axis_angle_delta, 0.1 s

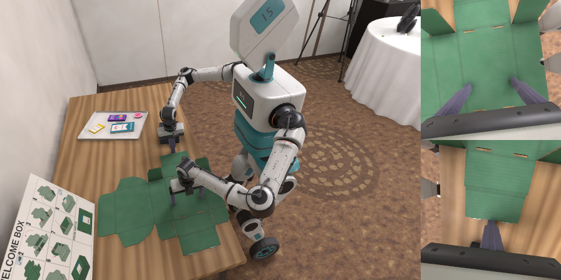R 445 -190 13, 0 -5 -100, 100 -1 0, 0. L 448 154 17, 0 -19 -98, -100 -1 0, 115. Base. Camera 558 840 953, -23 -73 -65, -95 31 0

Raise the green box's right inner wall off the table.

right position: 0.2 1.0 -0.1; rotation: 0.98 0.01 0.21 1.0
left position: -0.3 -0.4 -1.5; rotation: -0.96 -0.08 -0.26 1.0; gripper: 11.5
base: 0.0 0.0 0.0
